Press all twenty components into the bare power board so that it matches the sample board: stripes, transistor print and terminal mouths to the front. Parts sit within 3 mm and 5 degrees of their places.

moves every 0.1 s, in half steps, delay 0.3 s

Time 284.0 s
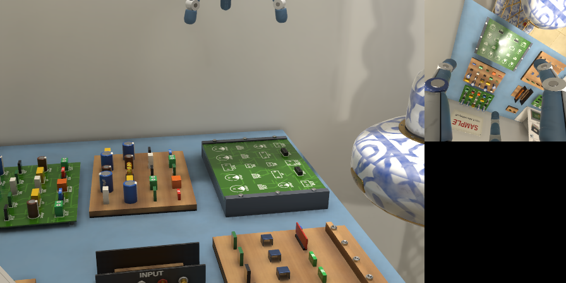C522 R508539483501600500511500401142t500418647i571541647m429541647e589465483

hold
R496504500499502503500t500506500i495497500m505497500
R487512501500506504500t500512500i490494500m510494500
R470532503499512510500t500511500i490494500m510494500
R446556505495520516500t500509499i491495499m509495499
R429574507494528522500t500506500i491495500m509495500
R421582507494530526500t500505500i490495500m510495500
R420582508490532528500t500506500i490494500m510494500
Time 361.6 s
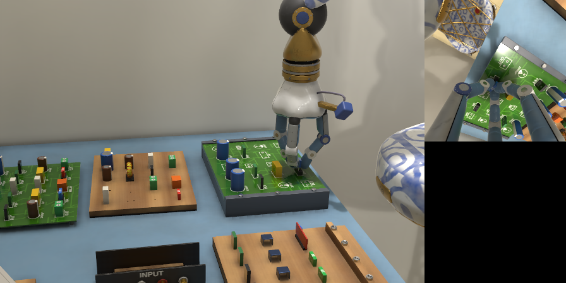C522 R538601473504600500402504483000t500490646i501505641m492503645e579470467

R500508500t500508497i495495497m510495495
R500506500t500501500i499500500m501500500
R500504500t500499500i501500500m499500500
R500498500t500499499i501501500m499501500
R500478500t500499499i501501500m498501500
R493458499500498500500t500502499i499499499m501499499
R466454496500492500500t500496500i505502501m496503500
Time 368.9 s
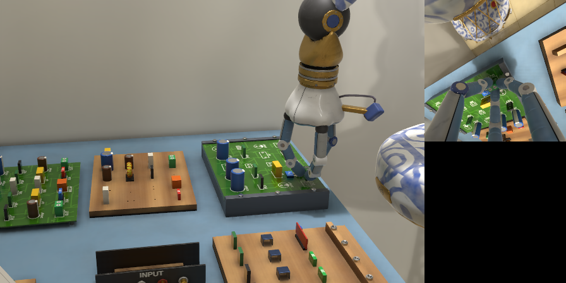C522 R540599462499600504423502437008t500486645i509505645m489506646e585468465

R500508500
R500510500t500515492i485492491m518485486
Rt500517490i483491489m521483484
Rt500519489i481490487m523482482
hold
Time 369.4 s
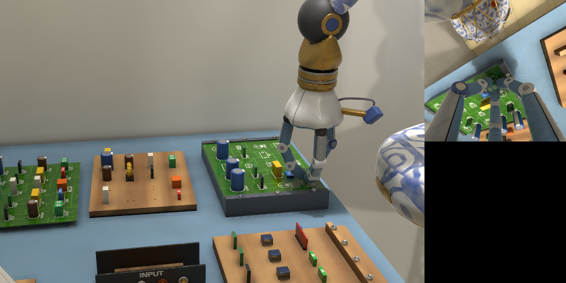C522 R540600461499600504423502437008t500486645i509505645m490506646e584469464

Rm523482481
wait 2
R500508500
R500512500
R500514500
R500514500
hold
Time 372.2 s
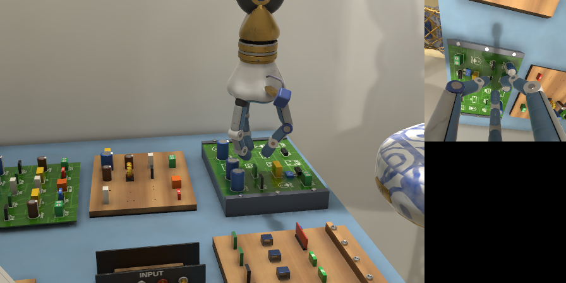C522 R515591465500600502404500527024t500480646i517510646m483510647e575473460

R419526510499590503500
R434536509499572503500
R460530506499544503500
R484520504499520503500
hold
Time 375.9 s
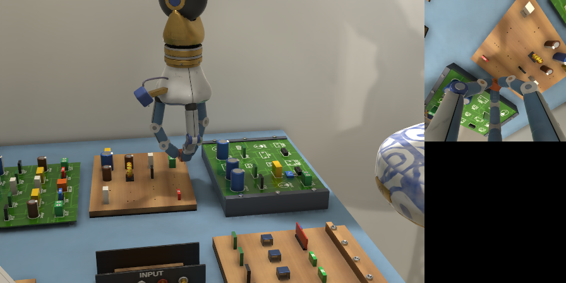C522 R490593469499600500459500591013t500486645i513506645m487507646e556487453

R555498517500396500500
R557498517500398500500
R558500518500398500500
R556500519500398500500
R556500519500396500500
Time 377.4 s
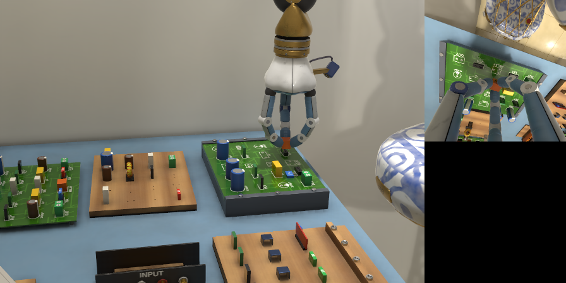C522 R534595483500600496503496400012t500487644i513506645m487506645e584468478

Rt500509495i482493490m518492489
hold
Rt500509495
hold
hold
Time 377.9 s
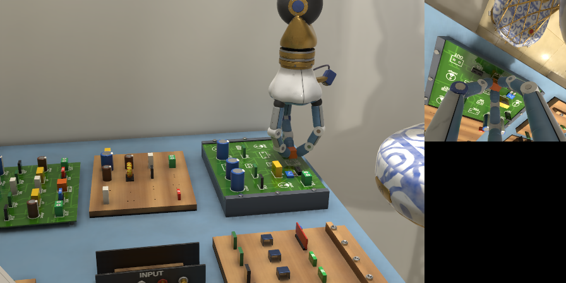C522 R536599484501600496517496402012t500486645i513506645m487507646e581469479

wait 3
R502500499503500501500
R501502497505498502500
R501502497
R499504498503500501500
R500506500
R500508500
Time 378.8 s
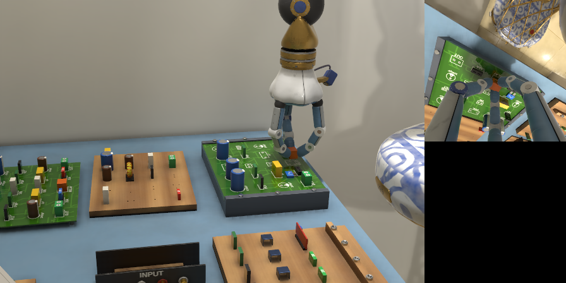C522 R537599484500600498518497402012t500486645i513506645m487506646e582469479

R500508500i482493490m519493489
R500510500t500511494i479492487m522492487
Rt500513493i477490485m524490485
Rt500515492i475489483m526489482
Rm526489483
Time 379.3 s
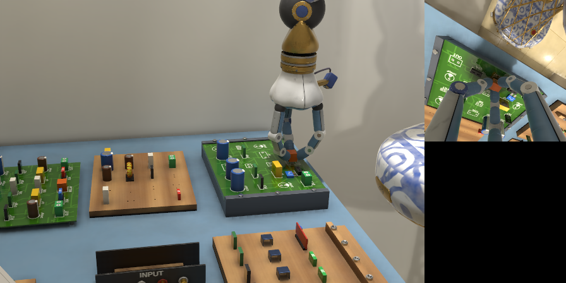C522 R537601483500600499518499402012t500486644i513507645m487507645e580469478

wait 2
R500508500
R500512500
R500516500
R502516499
R502512499
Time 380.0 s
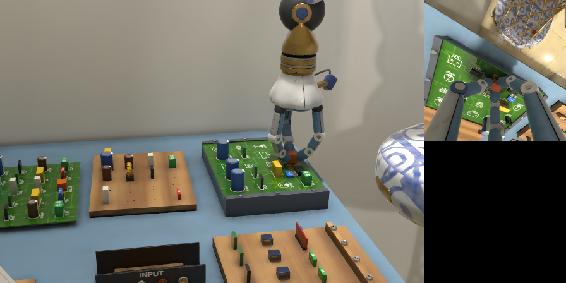C522 R537601483500600499518499402012t500487644i512506645m487506645e580469478

Rt500515491i477487484m524487483
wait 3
R500508500t500512494i482491489m519491489
R500506500t500504498i493497497m507497497
R500502500t500499500i500500501m499500500
Rt500499500i501500500m499500500
R500502500t500499500i501500500
R500498500
R500478500m501500500
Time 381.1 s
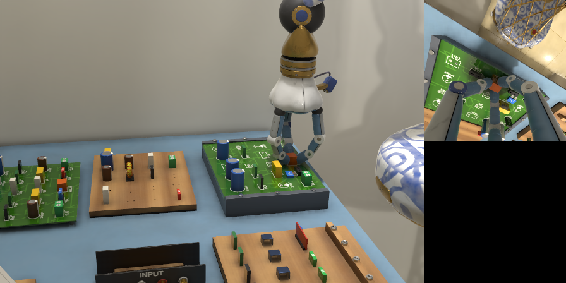C522 R537602483500600499518499402014t500485644i513506645m486506645e579470479

R494458497500506500500t500497502i502504501m499504501
R471448484500528500500t500496502
R445454471500552500500t500497502
R417472457499574498500t500499501i501501501m499501501
R401490449499590498500e437526464
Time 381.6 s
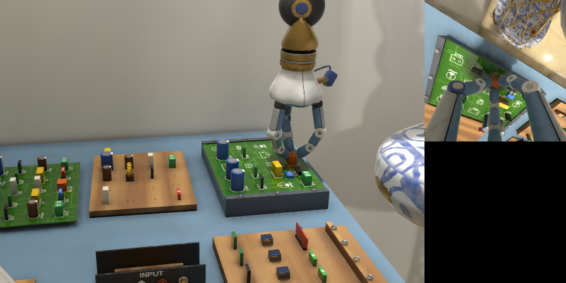C522 R536598483500600499516499401017t500483645i515507645m485507646e583468478

R392500445499598498500
R391502443500600500500
R392508445499600503500
R397518445499598503500
R409534452499586503500
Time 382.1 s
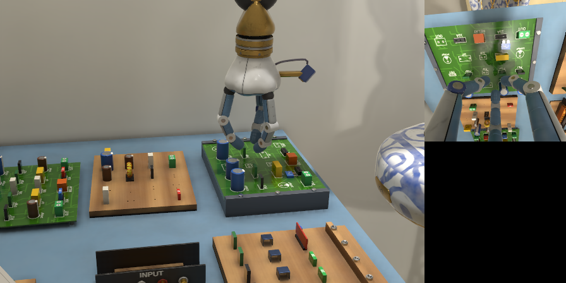C522 R514592472501600500450500413023t500481647i517510647m484510647e573472470

R426544461499568503500
R455538477499542503500
R480522493499520503500
R496508500
R498504501
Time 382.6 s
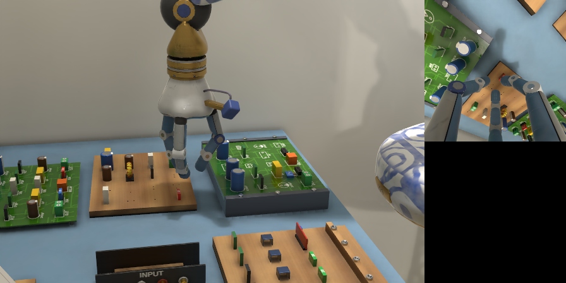C522 R489598459501600500403501476023t500481647i517510647m484510647e555487458

R500502500
hold
hold
hold
hold
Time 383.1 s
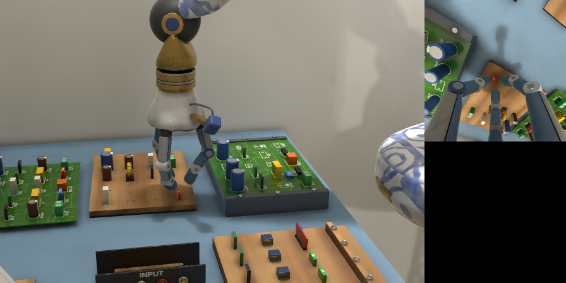C522 R487601458500600500401500485023t500481647i517510647m484510647e552490457

R500508500t500502499i497498498m503498498
R502516499t500506497i493495496m508495496
R502524499t500502499i498498499m503498499
R500524500t500504499i495497498m505497498
R500518500t500501502i500500502m500500502
R500510500i499500502m501499502
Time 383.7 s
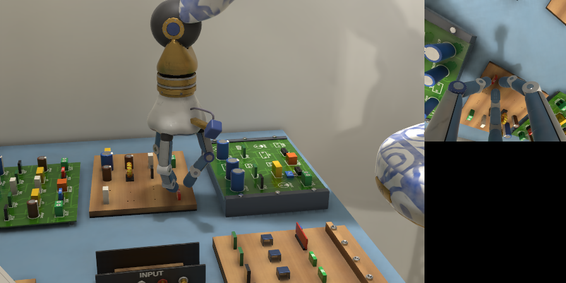C522 R487603458500600500401500484013t500484645i513507644m488507645e552490456

R500504500t500502501i499500502m501499502
Rt500504501i497499501m503498501
R500500500t500505500i496498500m504497500
Rt500500499i498498500m500499500
Rt500504497i495496496m506496496
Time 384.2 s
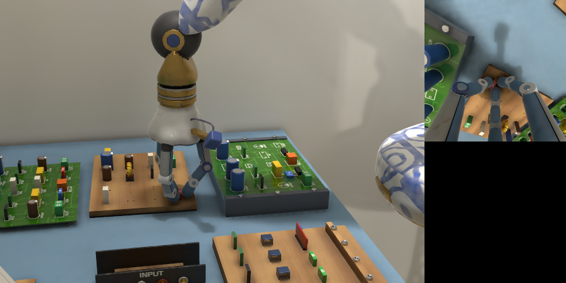C522 R487607458500600500401500484010t500487647i511507647m490506647e550492456

Rt500509495i490494493m510493493
Rt500512494i488492492m513492491
Ri491493494m510492493
Ri492493495m509492494
hold
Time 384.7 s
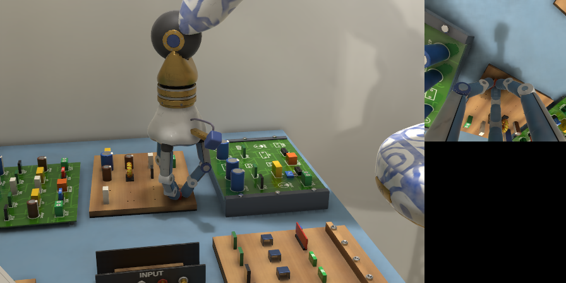C522 R487607458500600500401500484003t500488646i507505645m494505645e550492456

R500496500m508492494
R501476502
R507452505
R530432522
R554426541t500512494i493492495m508491494
R578446560
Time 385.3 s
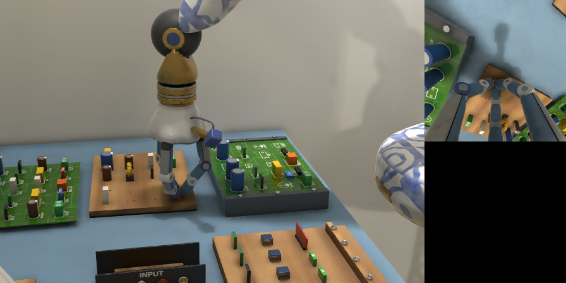C522 R487605458500600500401500484002t500489646i507505645m494505645e551491456

R594472571
R601490579501498497500
R603498580
R605506579501498497500t500511494i494492495m507490494
R602512576
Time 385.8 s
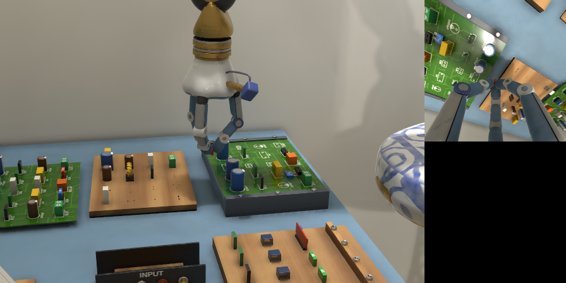C522 R502591469499600500401499485002t500489646i507505645m494505645e567477463

R587526566501498497500
R570538553
R543532533
R519518514
R505508504
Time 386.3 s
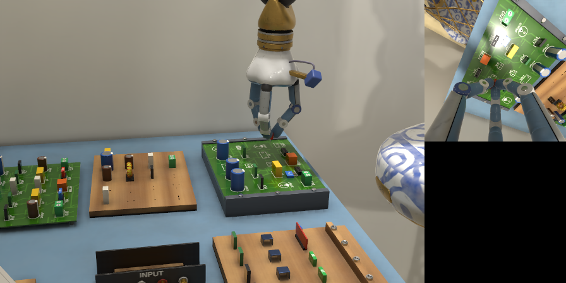C522 R528593489499600499402499483002t500488646i507504645m494504645e580469473

R501504502t500512494i495492496m506490495
hold
hold
hold
hold
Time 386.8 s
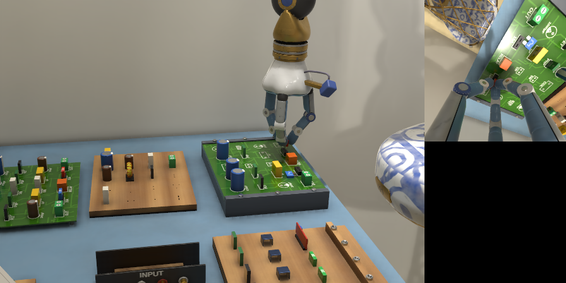C522 R534598493500600500402500482002t500488646i507504645m494504645e579470475

hold
R500500500
hold
Rt500513493i496492496m505490495
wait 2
R500500500501502497500
R497502499500502496500
R497502499500502496500
R500504500
R500506500i497492497m504490495
R500508500
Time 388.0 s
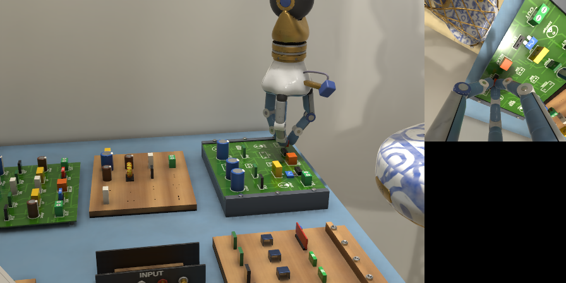C522 R534598493502600500401502483002t500488646i507504645m494504645e578470474

R500508500t500511495i490494494m511493493
R500508500
hold
R500506500
hold
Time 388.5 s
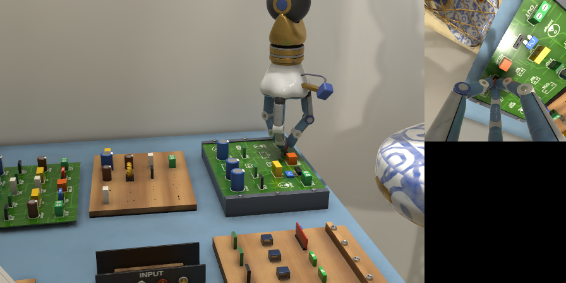C522 R534599493503600500401503484002t500488646i507504645m494504645e576471474

hold
hold
R500506500t500513493i488492491m512491491
R500508500t500515492i485490489m515489488
R500510500
R500512500i485490489m516489488
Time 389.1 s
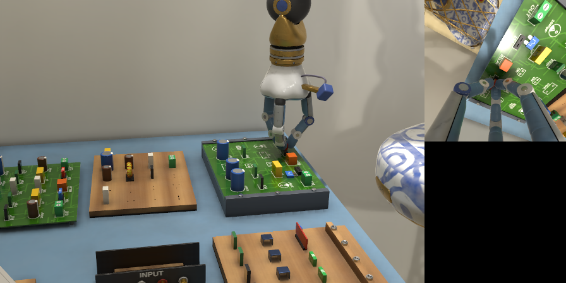C522 R534600493503600500401503484002t500489646i507505645m495505645e576471474

R500514500t500515491
R500514500
Rt500515492
hold
hold
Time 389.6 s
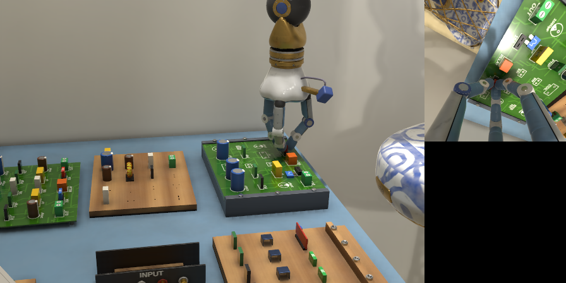C522 R534601493503600500401503484001t500489646i506504644m495504645e575471474

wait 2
R502506499t500508496i492495495m508494495
R502504499t500501500i499500500m501500500
R500502500t500499500i501500500m499500500
R500498500500502500500t500498500i501500500m499500500
R501482497500510500500t500498499i502500499m498501499
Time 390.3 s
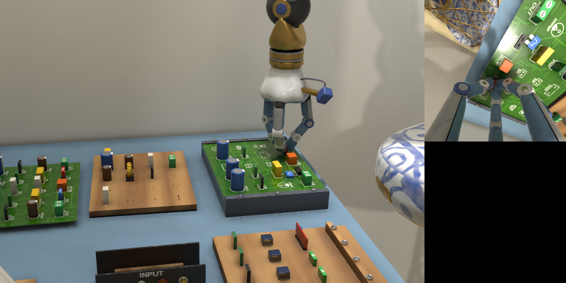C522 R534601493503600500401503484001t500489646i506505644m495505645e575471474

R502464492500524500500t500501499i499499499m501499499
R503460480503552501500t500496500i504502500m495502500
R502470471503578501500t500489501i511506502m488506502
R504484466500594500500t500489501i513507502m486507502e520494473
R504494466500602500500
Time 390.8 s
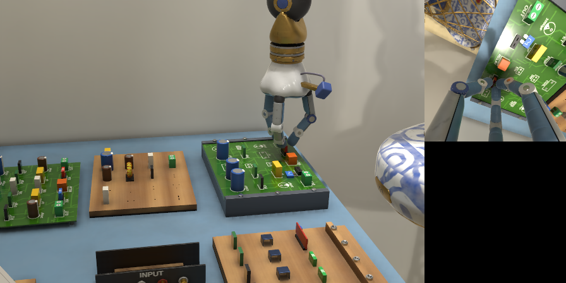C522 R534597492503600500400503492006t500486645i508506644m493506645e579470474

R503500464501604502500t500497500m494503500
R502500462501604502500i503501500m497501500
R505500463501604502500
R505500463500604500500
R503500464498604501500
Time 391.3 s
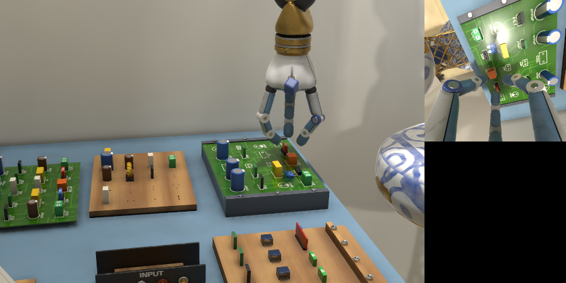C522 R535593484502600500427501569033t500475646i521512646m479513646e584468467

R503500464499602503500
R504500466499596503500
R504500470500584500500e508502473
R503500480500558500500e504504477
R500500488500530500500e502502487
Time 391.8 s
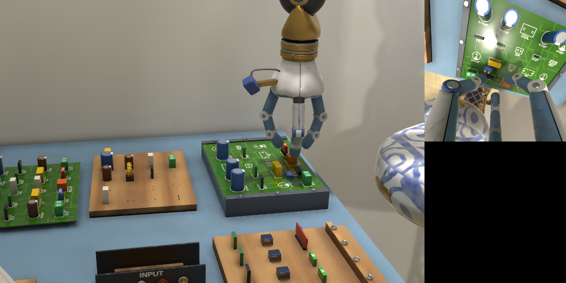C522 R536593474500600500514500599035t500474646i523513646m478513646e586468461

R501500497498512501500e500502496
R500500500500504500500
hold
R500500500500500500500
hold
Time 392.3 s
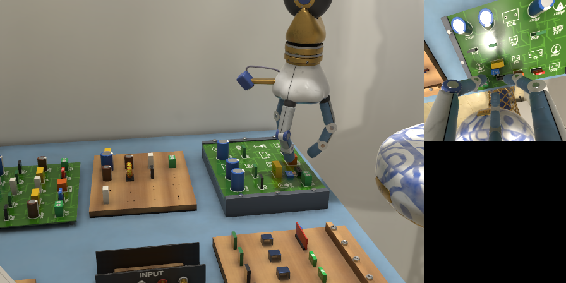C522 R536593470500600500556500583035t500474646i523513646m478513646e588468457

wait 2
Rt500497501i502502501m497502501
Rt500484505i514508505m486508505
Rt500467505i531518505m469518505
Rt500454499i537522500m462522500
Rt500462495i534520495m466520495
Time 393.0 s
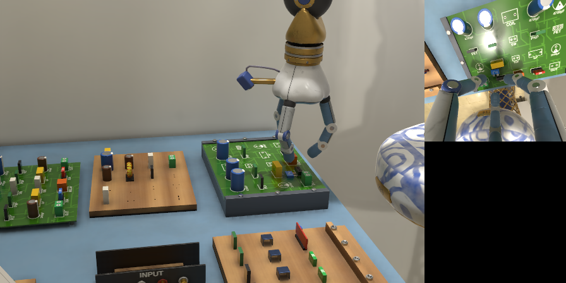C522 R536593470500600500557500582037t500474647i523513646m477513647e588469457

hold
Rt500491498
hold
Rt500498500
Rt500504500i498499500m502499500
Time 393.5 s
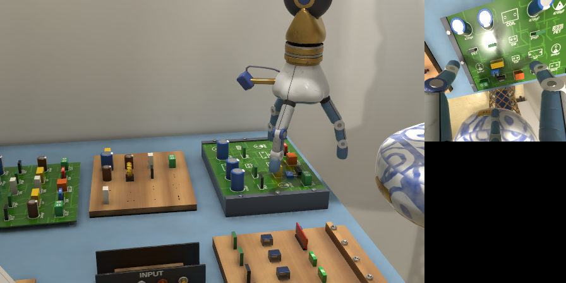C522 R536593470500600500557500582140t500421647i567539648m433539648e588469457

Rt500513500i493496500m507496500
Ri490494500m510494500
Rt500510500i490494500m510494500
Rt500506500i490494500m509494500
Rt500505500i490494500m509494500
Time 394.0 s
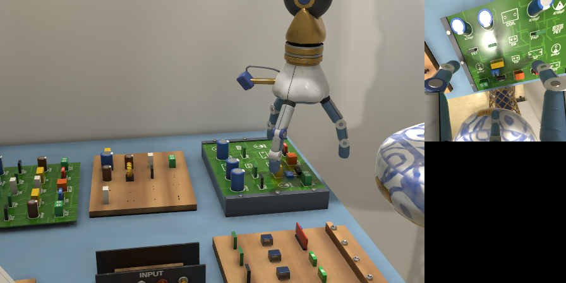C522 R536593470500600500557500582133t500427647i565538647m435538647e588469457

Rt500505500i490494500m510494500
Rt500506500i490494500m510495500
Rt500507500i490494500m510495500
Rt500508500i490494500m510494500
Rt500508499i490494495m510494496
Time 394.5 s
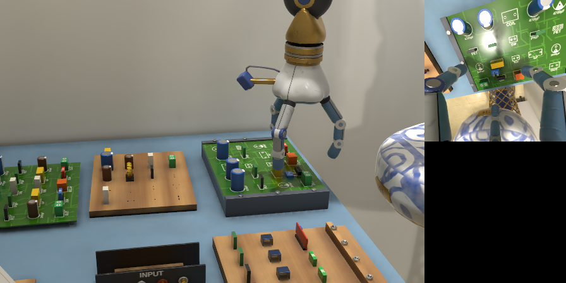C522 R536593470500600500557500582102t500437647i549529647m450528647e588469457

Rt500508500i490494491m510494492
Rt500508500i490494487m510494488
Rt500510497i490494491m510494490
Rt500512492i492495495m509495494
Rt500511489i497498498m503498497
